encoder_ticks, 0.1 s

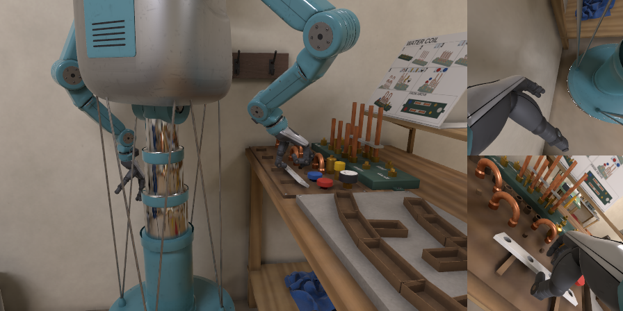R joints -7 58 -63 115 -18 -80 131, 186 -352 791, 0 0 -100, 63 -77 0, 25, tips 16 19 107, 16 75 107, 6 44 74. L joints -26 15 -15 74 5 -37 17, 71 255 622, -52 0 -85, -85 0 52, 96, tips 15 12 123, 21 -106 124, 4 -106 125. Torso joints 438. Base. Camera -720 -690 1078, 83 50 -25, 52 -85 0
1964,2708,1327,3354,1848,1140,3536,25,16,19,107,16,75,107,6,44,74,1752,2214,1875,2888,2104,1625,2238,96,15,12,123,21,-106,124,4,-106,125,438,0,0,2048

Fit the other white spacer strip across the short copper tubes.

1964,2687,1324,3322,1836,1154,3540,25,16,19,106,16,75,107,6,44,75,1752,2213,1875,2888,2104,1625,2238,96,15,12,123,21,-106,124,4,-106,125,438,0,0,2048
